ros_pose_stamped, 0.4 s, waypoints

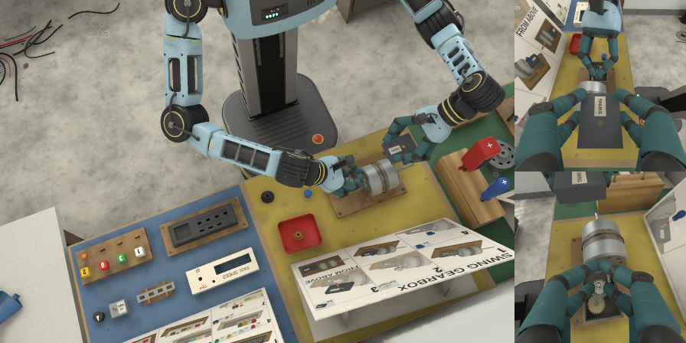R 525 8 86, 10 71 -70, 99 -15 0, 0, tips 19 -7 131, 19 6 130, -19 12 131, -19 -15 131. L 518 116 162, -1 -69 -73, -100 1 0, 36, tips 19 26 131, 19 -26 131, -19 -33 132, -19 33 132. Base. Camera 826 -289 1165, -35 7 -93, 35 93 -7
right_pose: {position: {x: 0.5248, y: 0.0077, z: 0.0861}, orientation: {x: -0.699, y: -0.602, z: -0.292, w: 0.254}}
right_gripper: {position: 0.0000}
right_thumb: {thumb_x: 0.0186, thumb_y: -0.0074, thumb_z: 0.1305}
right_index: {index_x: 0.0186, index_y: 0.0060, index_z: 0.1302}
right_middle: {middle_x: -0.0186, middle_y: 0.0115, middle_z: 0.1310}
right_ring: {ring_x: -0.0186, ring_y: -0.0149, ring_z: 0.1315}
left_pose: {position: {x: 0.5176, y: 0.1162, z: 0.1617}, orientation: {x: 0.655, y: -0.659, z: 0.259, w: 0.263}}
left_gripper: {position: 0.0355}
left_thumb: {thumb_x: 0.0186, thumb_y: 0.0261, thumb_z: 0.1310}
left_index: {index_x: 0.0186, index_y: -0.0256, index_z: 0.1310}
left_middle: {middle_x: -0.0186, middle_y: -0.0326, middle_z: 0.1320}
left_ring: {ring_x: -0.0186, ring_y: 0.0326, ring_z: 0.1321}
base: {forward: 0.0000, left: 0.0000, turn_left: 0.000}

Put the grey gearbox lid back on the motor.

right_pose: {position: {x: 0.5248, y: 0.0079, z: 0.0862}, orientation: {x: -0.699, y: -0.602, z: -0.292, w: 0.254}}
right_gripper: {position: 0.0201}
right_thumb: {thumb_x: 0.0186, thumb_y: -0.0189, thumb_z: 0.1316}
right_index: {index_x: 0.0186, index_y: 0.0184, index_z: 0.1312}
right_middle: {middle_x: -0.0186, middle_y: 0.0192, middle_z: 0.1310}
right_ring: {ring_x: -0.0186, ring_y: -0.0191, ring_z: 0.1314}
left_pose: {position: {x: 0.5178, y: 0.1164, z: 0.1616}, orientation: {x: 0.655, y: -0.659, z: 0.260, w: 0.263}}
left_gripper: {position: 0.0360}
left_thumb: {thumb_x: 0.0186, thumb_y: 0.0256, thumb_z: 0.1314}
left_index: {index_x: 0.0186, index_y: -0.0259, index_z: 0.1311}
left_middle: {middle_x: -0.0186, middle_y: 0.0109, middle_z: 0.1140}
left_ring: {ring_x: -0.0186, ring_y: -0.0113, ring_z: 0.1131}
base: {forward: -0.0001, left: 0.0000, turn_left: 0.000}
